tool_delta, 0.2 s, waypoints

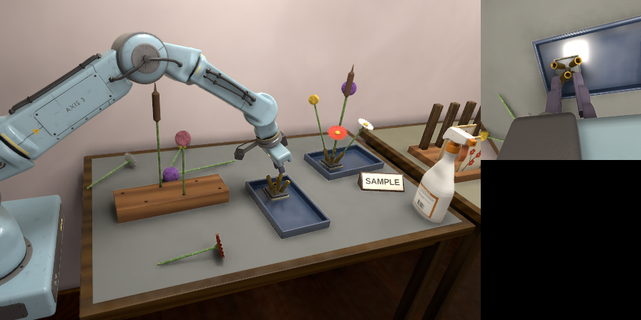R 144 526 893, 36 92 15, 39 0 -92, 18. Base. Camera 628, 3 50 87, 100 -7 0

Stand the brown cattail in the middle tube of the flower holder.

R500501493500500499482 B500499500
